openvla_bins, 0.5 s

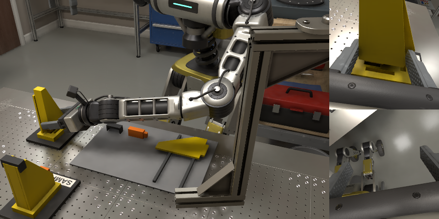R -332 -333 1094, 0 84 53, -75 -35 55, 110. L -330 27 1004, -88 11 47, 36 -50 79, 71. Base. Camera 1422, 0 -84 -53

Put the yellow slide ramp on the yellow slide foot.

128 128 128 128 128 128 255 126 138 134 126 128 128 142 128 128 128
